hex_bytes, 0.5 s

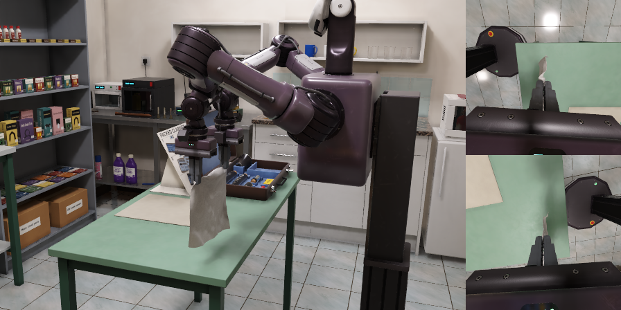R -21 386 1488, 0 100 0, 92 0 -39, 2. L -98 385 1308, 0 100 0, -92 0 40, 2. Base. Camera 650, 0 23 97, 100 -2 0

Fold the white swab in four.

800800800800800800FFF800800800800800800FFF800800800
